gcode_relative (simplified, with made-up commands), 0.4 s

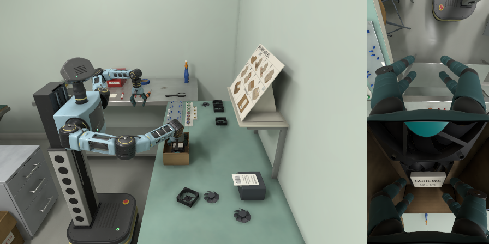R 564 51 844, 0 57 -82, -100 0 0, 83, tips 18 -49 131, 19 50 131, -19 39 131, -19 -39 131. L 272 400 945, 0 0 -100, -100 0 0, 49, tips 19 32 131, 19 -33 132, -19 -32 131, -19 32 131. Base. Camera 644 -1215 1698, -3 87 -49, 100 2 -3

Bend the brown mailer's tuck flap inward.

T1 G91 G1 X0.4 Y0.0 Z6.4 A0.0 B0.0 C0.0 S76.4
T1 M100 (index) 0.0 -1.8 -0.2
T1 M100 (middle) 0.0 1.6 -0.3
T1 M100 (ring) 0.0 -0.9 0.0
T2 G91 G1 X13.2 Y-8.2 Z3.3 A-1.5 B-0.2 C1.0 S44.0
T2 M100 (thumb) 0.0 -1.3 0.0
T2 M100 (index) 0.0 4.1 0.0
T2 M100 (middle) 0.0 2.0 0.0
T2 M100 (ring) 0.0 -0.8 0.0
